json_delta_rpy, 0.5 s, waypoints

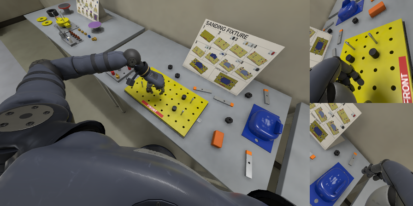R 361 -469 318, 0 0 -100, 100 -8 0, 96, tips 15 -12 123, 21 106 124, 4 106 125, -13 107 122, -28 104 102. L 424 135 96, 0 0 -100, -17 98 0, 18, tips 15 -24 124, 15 -70 125, 7 -44 75, -10 -40 66, -21 -39 60. Base. Head 21 61. Camera 111 23 580, 45 17 -88, 36 -93 0

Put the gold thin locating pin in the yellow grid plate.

{"right": {"thumb": {"thumb_x": -0.1, "thumb_y": 0.1, "thumb_z": 0.0}, "index": {"index_x": 0.0, "index_y": -0.1, "index_z": 0.0}, "middle": {"middle_x": 0.0, "middle_y": -0.1, "middle_z": 0.0}, "ring": {"ring_x": 0.0, "ring_y": -0.1, "ring_z": 0.0}, "little": {"little_x": 0.0, "little_y": -0.1, "little_z": 0.0}}, "left": {"position": {"x": 42.6, "y": 180.5, "z": 1.2}, "rotation": {"roll": 0.2, "pitch": 0.2, "yaw": 0.0}, "grip": 0.18, "thumb": {"thumb_x": 0.2, "thumb_y": -0.2, "thumb_z": 0.1}, "index": {"index_x": -0.5, "index_y": 0.2, "index_z": 0.0}, "middle": {"middle_x": 0.0, "middle_y": 0.0, "middle_z": 0.1}, "ring": {"ring_x": 0.0, "ring_y": -0.1, "ring_z": 0.4}, "little": {"little_x": 1.0, "little_y": 0.0, "little_z": -0.4}}}
